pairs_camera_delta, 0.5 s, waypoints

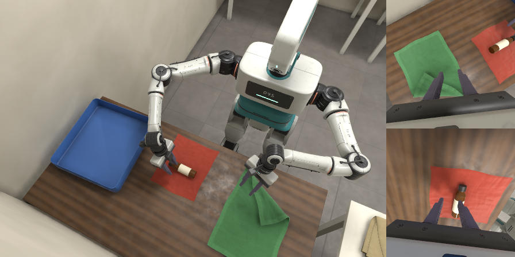R -104 192 1364, 24 56 79, 47 -78 41, 46. L 237 261 1217, -25 64 73, -66 -66 36, 46. Base. Camera 1371, -2 -48 -87

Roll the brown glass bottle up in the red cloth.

R: position x=-62 y=+30 z=+2 rotation rx=+4.7 ry=-8.1 rz=+3.9 | L: position x=-175 y=+42 z=+74 rotation rx=-3.7 ry=+2.5 rz=+14.0 | base forward=+0 left=+0 turn_left=+0.0
